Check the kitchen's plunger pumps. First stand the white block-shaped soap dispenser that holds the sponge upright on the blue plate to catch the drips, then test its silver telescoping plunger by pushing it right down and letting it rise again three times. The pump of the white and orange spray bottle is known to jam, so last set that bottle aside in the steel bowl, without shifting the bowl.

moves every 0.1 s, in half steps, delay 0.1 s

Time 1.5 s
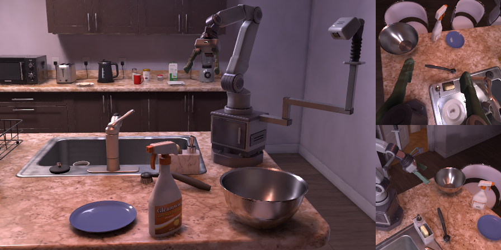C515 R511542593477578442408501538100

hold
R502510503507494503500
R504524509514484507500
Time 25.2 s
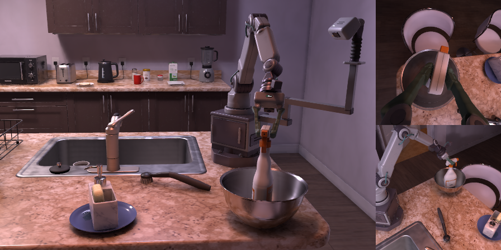C515 R555582514482579441404500528023

R502512503
hold
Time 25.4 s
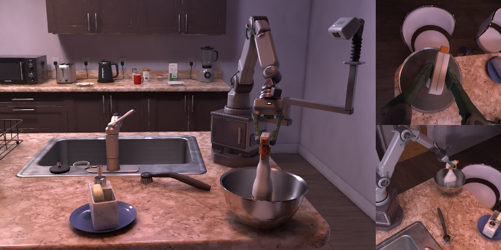C515 R555585514483579441404500527023

R500500504503500501500
hold
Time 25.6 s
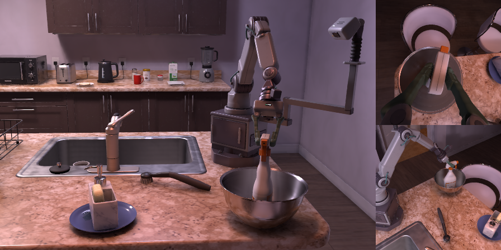C515 R555585514483579441404500527023

hold
R498502501500500500540
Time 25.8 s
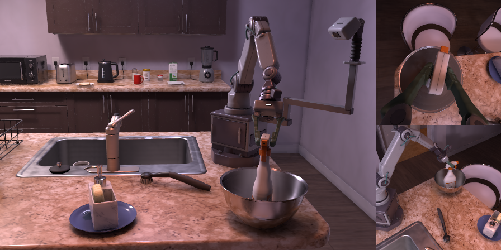C515 R555585515483579442404500527023

R498502501500500500540
R498502501500500500540
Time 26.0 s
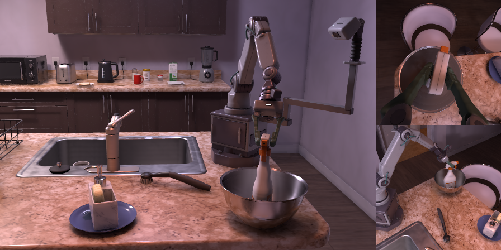C515 R555585515484579441404500527026

hold
hold
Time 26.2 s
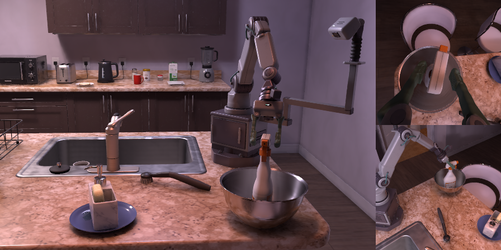C515 R555585515484579441404500527062

hold
R500496500
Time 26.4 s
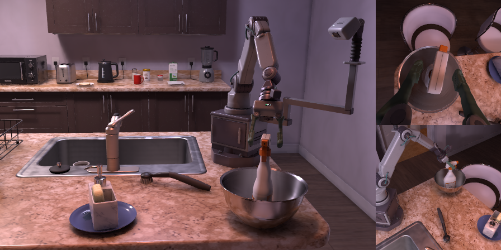C515 R555585515484579441404500527066

R503476505
R504450509500500500513
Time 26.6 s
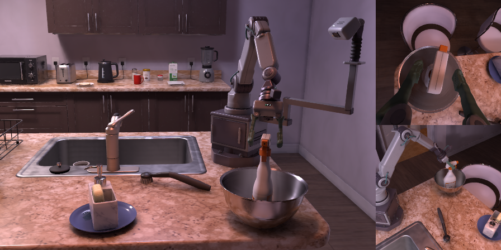C515 R555584515483579441404500527066

R505422518
R507400522500500500531
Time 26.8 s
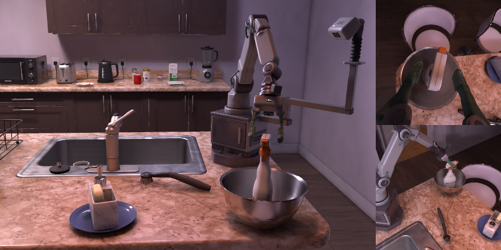C515 R556580516483579441404500527067

R509394525
R509400525502500499505
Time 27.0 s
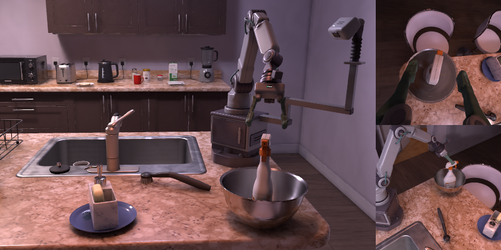C515 R556566519483579441404500527098

R507420522
R503446515500500500500
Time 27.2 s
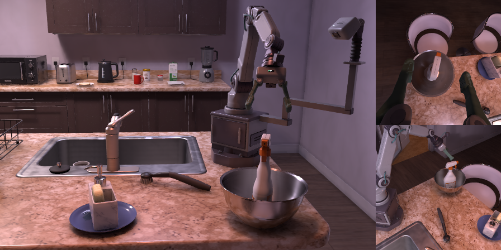C515 R557556521484580442404500527100

R500474507
R500492500
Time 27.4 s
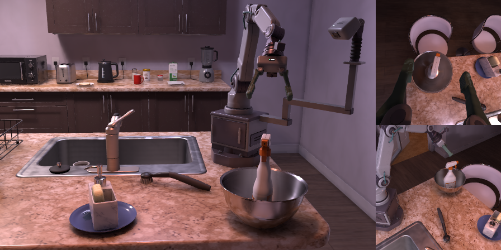C515 R558551523484579441404500527100

hold
R500500500
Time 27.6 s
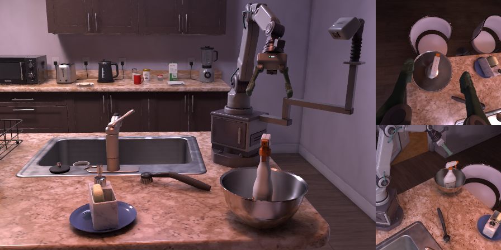C515 R558551523484579441404500527100

hold
hold
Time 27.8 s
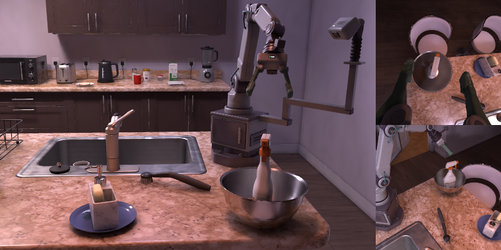C515 R558551523483579442404500527100

hold
hold
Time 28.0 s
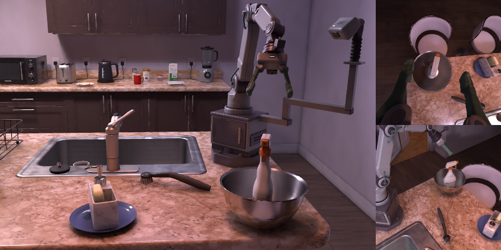C515 R558550523483579442404500527100

hold
hold
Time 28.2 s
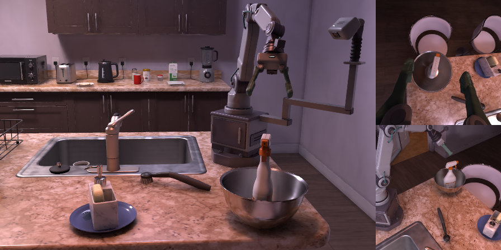C515 R558551523483579441404500527100

hold
hold
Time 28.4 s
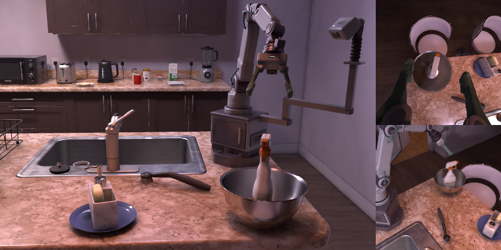C515 R558551523483579441404500527100

hold
hold
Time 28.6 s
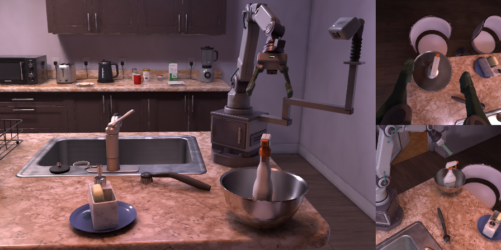C515 R558551523483579441404500527100

hold
hold
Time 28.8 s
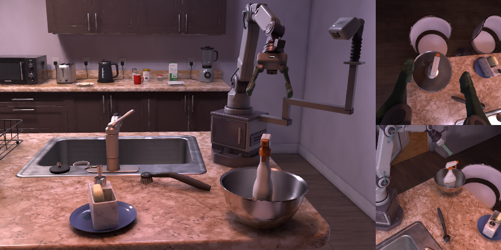C515 R558551523483579441404500527100

hold
hold
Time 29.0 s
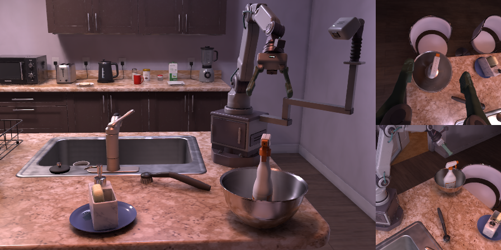C515 R558551523483579441404500527100

done
